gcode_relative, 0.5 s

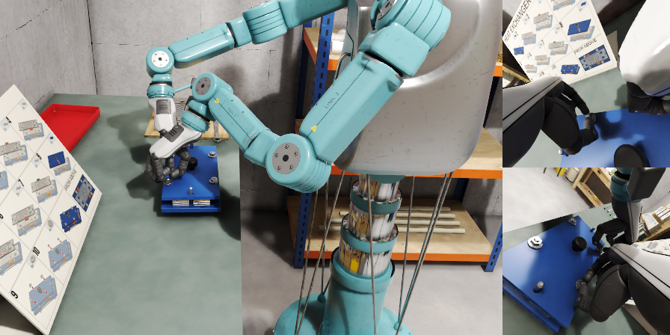R 517 52 60, 0 1 -100, -25 97 1, 1, tips 18 35 107, 18 58 109, 7 45 63. L 489 174 60, 1 0 -100, -72 -69 -1, 1, tips 17 -35 107, 19 -58 109, 7 -44 63. Base. Camera 233 1105 635, 7 -87 -49, -99 -11 5

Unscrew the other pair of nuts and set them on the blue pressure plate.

T1 G91 G1 X0.0 Y0.0 Z0.0 A0.0 B0.0 C0.0 S4.4
T1 M100 (thumb) -2.1 -22.8 13.8
T1 M100 (index) -5.0 23.5 16.7
T2 G91 G1 X0.0 Y0.0 Z0.0 A0.0 B0.0 C0.0 S4.4
T2 M100 (thumb) -3.5 23.3 14.0
T2 M100 (index) -4.7 -24.1 16.1
